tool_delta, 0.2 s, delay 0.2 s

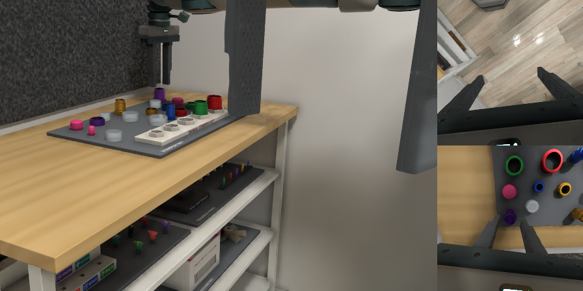R -170 268 1471, 0 100 0, -60 0 -80, 49. L 64 74 298, 0 100 0, 62 0 -79, 128. Base. Camera 341, 1 30 95, 100 -3 0

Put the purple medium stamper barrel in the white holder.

R499500525 L500500500500500500500 B500500500
